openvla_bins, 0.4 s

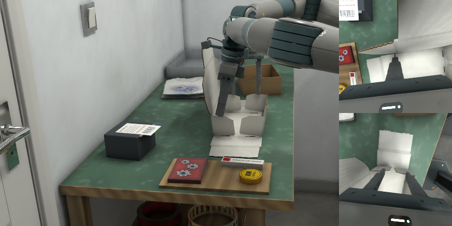R 269 -78 1590, 8 94 32, 97 0 -26, 76. L 157 -4 1394, -15 92 37, 24 -33 91, 0. Base. Camera 543, -7 -94 -32

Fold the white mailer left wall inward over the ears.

127 137 124 128 128 128 152 128 128 128 128 128 128 1 128 128 128
